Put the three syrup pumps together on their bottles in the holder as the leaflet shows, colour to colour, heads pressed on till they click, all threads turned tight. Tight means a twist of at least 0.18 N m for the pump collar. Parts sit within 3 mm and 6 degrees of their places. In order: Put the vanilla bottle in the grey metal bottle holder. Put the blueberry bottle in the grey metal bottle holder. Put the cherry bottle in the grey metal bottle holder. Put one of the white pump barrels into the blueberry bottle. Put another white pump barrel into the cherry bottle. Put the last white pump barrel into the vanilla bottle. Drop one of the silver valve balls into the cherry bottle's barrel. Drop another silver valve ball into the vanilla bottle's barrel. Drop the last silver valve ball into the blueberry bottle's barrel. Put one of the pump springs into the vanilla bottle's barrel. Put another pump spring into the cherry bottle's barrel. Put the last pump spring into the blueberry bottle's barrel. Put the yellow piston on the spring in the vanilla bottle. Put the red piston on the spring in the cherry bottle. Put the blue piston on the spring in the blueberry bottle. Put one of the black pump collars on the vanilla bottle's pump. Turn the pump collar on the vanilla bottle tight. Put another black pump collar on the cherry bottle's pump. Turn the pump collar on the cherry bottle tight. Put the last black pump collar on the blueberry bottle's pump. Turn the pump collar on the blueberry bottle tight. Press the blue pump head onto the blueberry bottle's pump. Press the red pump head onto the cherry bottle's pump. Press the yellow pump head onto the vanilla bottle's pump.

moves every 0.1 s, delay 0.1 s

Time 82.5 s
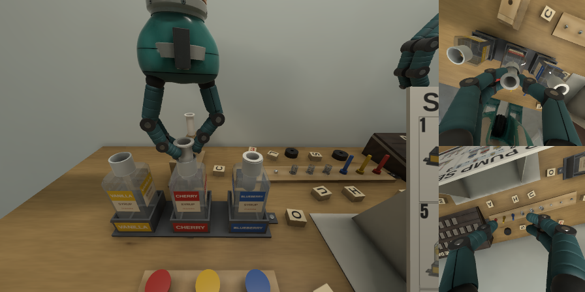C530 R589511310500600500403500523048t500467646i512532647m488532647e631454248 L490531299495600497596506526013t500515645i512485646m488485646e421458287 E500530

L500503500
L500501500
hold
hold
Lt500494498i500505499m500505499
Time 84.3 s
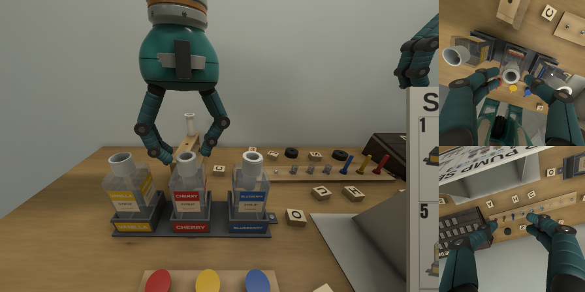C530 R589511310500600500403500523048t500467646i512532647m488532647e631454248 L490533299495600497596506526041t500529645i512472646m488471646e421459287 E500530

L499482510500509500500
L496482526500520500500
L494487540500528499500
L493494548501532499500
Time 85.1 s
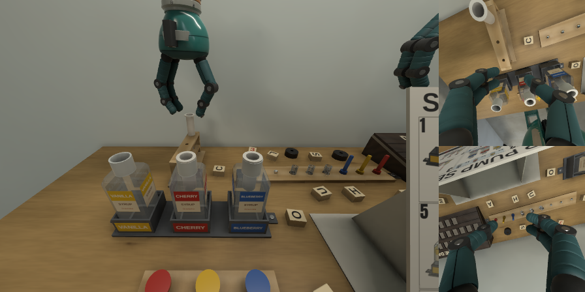C530 R589511310500600500403500523048t500467646i512532647m488532647e631454248 L485524329495600501590505457041t500529645i512472646m488471646e425458288 E500530

L492500552501534499500
L493502550501533499500
L495507540501527500500
L497514524502519500500
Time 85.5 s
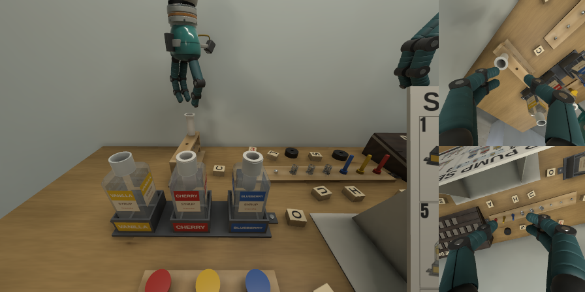C530 R589510310500600500403500523048t500467646i512532647m488532647e631454248 L482524351497600503560504420041t500529645i512472646m488471646e436463290 E500530

L498515511501511500500
L499508504
hold
L500501500501500500500
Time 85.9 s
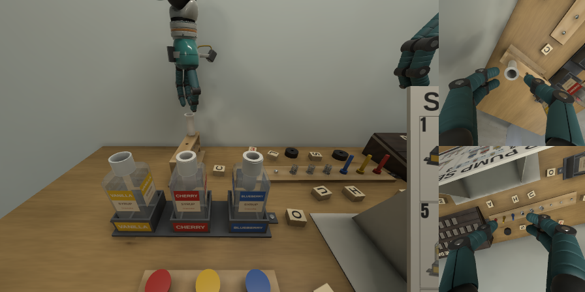C530 R589510310500600500403500523048t500467646i512532647m488532647e631454248 L481529356497600503548504412041t500529645i512472646m488471646e442467291 E500530

L500501500
L500500500
hold
hold
L499508498
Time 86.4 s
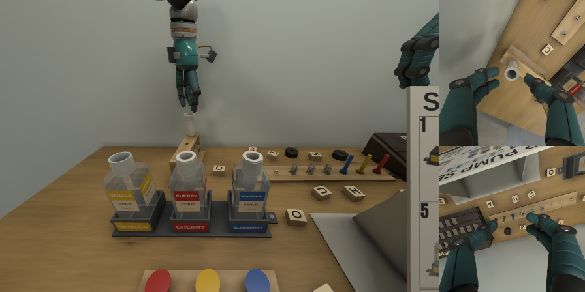C530 R589510310500600500403500523048t500467646i512532647m488532647e631454248 L481529356497600504548505412041t500529645i512472646m488471646e441467291 E500530

L498516497
L498520498500500499500
L499517499
L500511499
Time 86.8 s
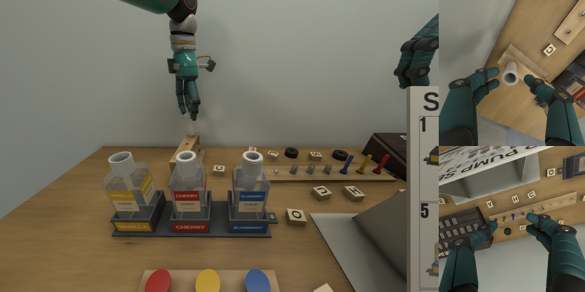C530 R589510310500600500403500523048t500467646i512532647m488532647e631454248 L481536355498600504548505412041t500529645i512472646m488471646e440469291 E500530

L500505500
hold
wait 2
Lt500496500i500504500m500504500
hold
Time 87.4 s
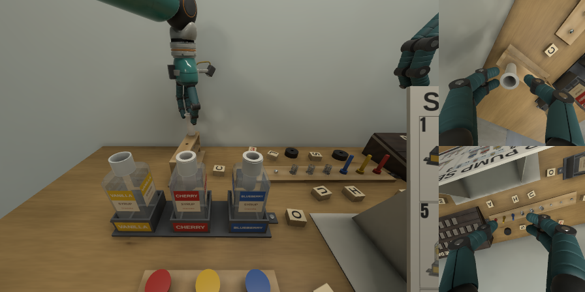C530 R589510310500600500403500523048t500467646i512532647m488532647e631454248 L480538355498600504548505412041t500529645i512472646m488471646e439471291 E500530

Lt500495500m500504500
Lt500496500i500504500m500504500
Lt500496500m500504500
Lt500496500i500504500m500504500
